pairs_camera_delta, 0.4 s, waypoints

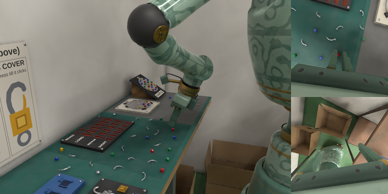R 648 -170 1250, 1 95 31, 97 -8 21, 110. L 94 85 875, -34 84 43, 39 -30 87, 14. Base. Camera 392, -1 -95 -31

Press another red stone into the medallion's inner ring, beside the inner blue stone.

R: position x=+0 y=+0 z=+0 | L: position x=+0 y=+15 z=+6 rotation rx=-0.3 ry=-0.3 rz=-0.3 grip=+3 | base forward=+0 left=+0 turn_left=+0.0
